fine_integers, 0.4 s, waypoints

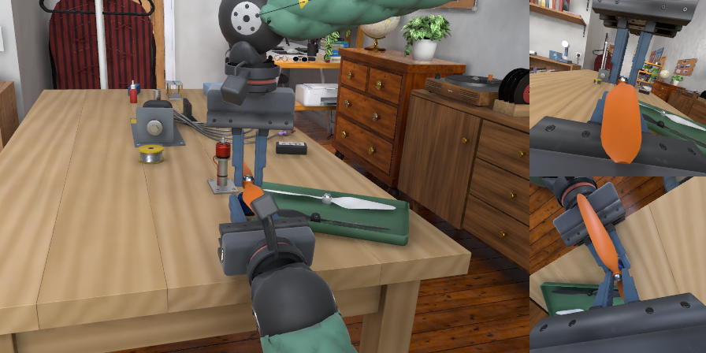R 931 83 114, 1 0 -100, 42 91 0, 16. L 928 84 74, 97 -18 17, -18 -98 0, 28. Camera 349 353 341, 84 -43 -33, -44 -90 4
93095,8290,11408,6814,30613,15,1565,92777,8375,7441,19346,-1706,22881,2774

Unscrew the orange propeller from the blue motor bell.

93013,8206,11426,-6612,30667,53,0,92802,8549,7470,19337,-1726,22989,0
